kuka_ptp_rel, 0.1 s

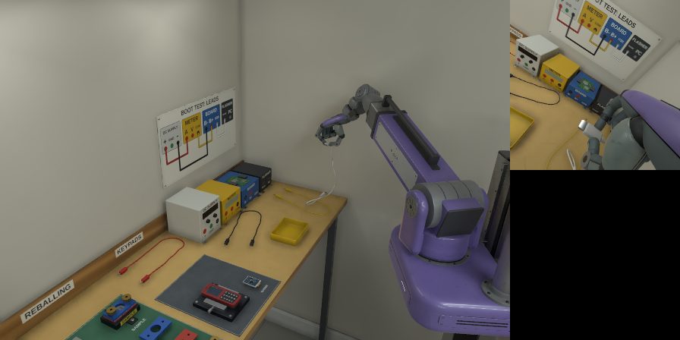R joints 75 106 51 32 -84 -43, 303 -506 286, 7 12 -99, 90 -44 1, 0, tips 18 35 104, 19 61 104, 7 32 70, -8 28 64, -17 31 56. Torso joints 689. Base. Camera 442 953 845, 8 -91 -41, -100 -9 0

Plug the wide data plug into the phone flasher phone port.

PTP_REL {A1 0.48, A2 2.07, A3 5.4, A4 0.01, A5 -1.62, A6 3.34}
